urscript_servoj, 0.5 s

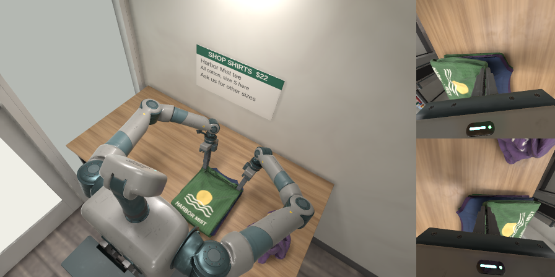R joints 71 26 -89 77 -82 87 -38, 577 -121 110, -39 15 -91, -92 1 40, 5. L joints 81 23 -108 76 -69 75 -42, 579 110 110, -39 -14 -91, 92 -1 -39, 4. Torso joints 886. Base. Camera -66 -299 1319, 53 33 -78, 57 -82 4
servoj([1.2389, 0.4593, -1.5582, 1.3508, -1.4272, 1.5122, -0.6680]) # right
rq_move(246) # right
servoj([1.4216, 0.4060, -1.8889, 1.3328, -1.2008, 1.3176, -0.7315]) # left
rq_move(247) # left
set_torso([0.886])
set_base([0.000, 0.000, 0.0000])

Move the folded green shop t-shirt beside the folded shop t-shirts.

servoj([1.2163, 0.2981, -1.5663, 0.9589, -1.3348, 1.6721, -0.8934]) # right
rq_move(255) # right
servoj([1.3374, 0.2810, -1.8634, 0.9800, -1.0767, 1.5098, -0.9091]) # left
rq_move(255) # left
